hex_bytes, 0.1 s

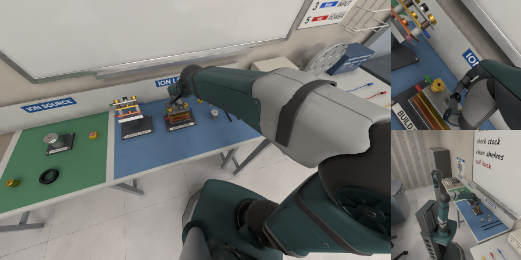R -81 438 403, -1 100 2, -53 -2 85, 6, tips 18 32 107, 18 60 109, 7 45 63. Base. Head 23 58. Camera 547, 0 85 53, 100 0 0

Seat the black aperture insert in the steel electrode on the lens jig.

8017FD81C800800800FFF800800800800800800800800800800800800800800
